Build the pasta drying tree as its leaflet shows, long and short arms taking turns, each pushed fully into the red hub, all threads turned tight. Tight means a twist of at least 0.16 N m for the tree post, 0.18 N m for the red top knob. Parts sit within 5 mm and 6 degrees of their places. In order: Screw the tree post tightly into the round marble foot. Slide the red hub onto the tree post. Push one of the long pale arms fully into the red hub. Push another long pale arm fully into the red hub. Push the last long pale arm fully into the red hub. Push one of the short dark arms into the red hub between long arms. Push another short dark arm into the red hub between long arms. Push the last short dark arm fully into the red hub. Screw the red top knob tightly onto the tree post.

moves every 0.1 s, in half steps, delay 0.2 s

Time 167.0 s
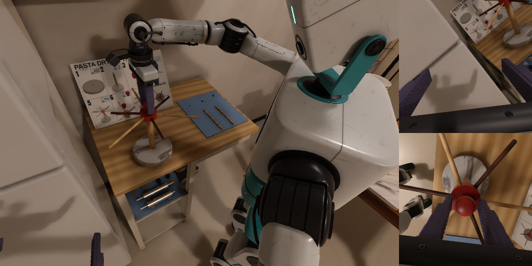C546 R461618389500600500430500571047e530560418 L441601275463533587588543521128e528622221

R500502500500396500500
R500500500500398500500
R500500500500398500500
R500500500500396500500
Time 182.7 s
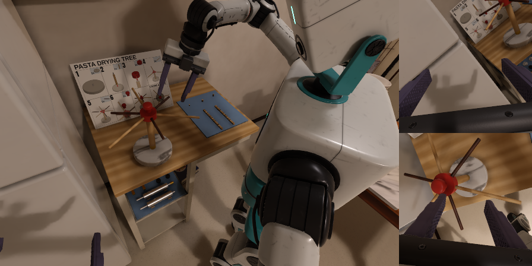C546 R482603388469595501595531505070e554546443 L441601275463533587588543521128e527622221

done
